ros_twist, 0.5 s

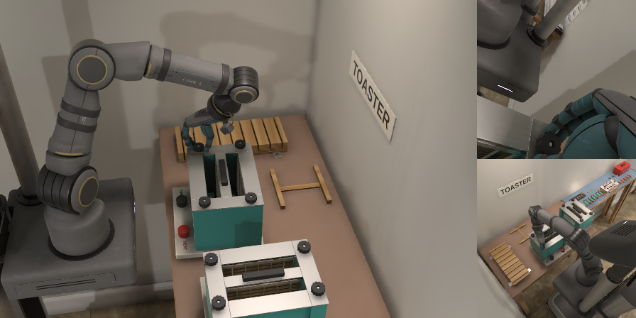R 348 124 167, 0 1 -100, -88 48 0, 23, tips 13 21 104, 17 57 106, 3 58 106. Base. Camera 271 -900 1009, 13 75 -65, 99 -16 0

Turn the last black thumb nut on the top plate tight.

twist: {linear: {x: -0.001, y: 0.000, z: 0.001}, angular: {x: 0.00, y: 0.00, z: -0.67}}
gripper: {position: 0.004}
thumb: {thumb_x: 0.002, thumb_y: 0.020, thumb_z: -0.006}
index: {index_x: 0.000, index_y: -0.013, index_z: -0.006}
middle: {middle_x: 0.000, middle_y: -0.004, middle_z: -0.003}
cmd_vel: {linear: {x: 0.000, y: 0.000}, angular: {z: 0.000}}
